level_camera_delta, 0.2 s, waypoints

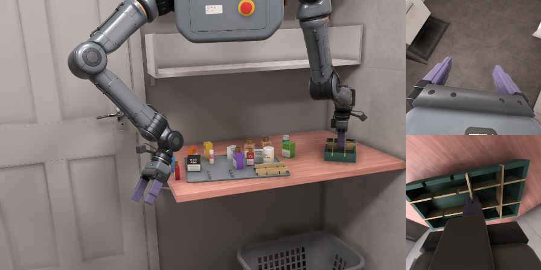R 602 492 1610, 2 100 5, 35 -5 93, 3. L -210 484 1080, -42 74 -53, -55 26 80, 94. Base. Camera 536, -1 25 97, 100 4 0

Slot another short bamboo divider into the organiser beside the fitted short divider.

R499508499495499502497 L500500499 B500500500
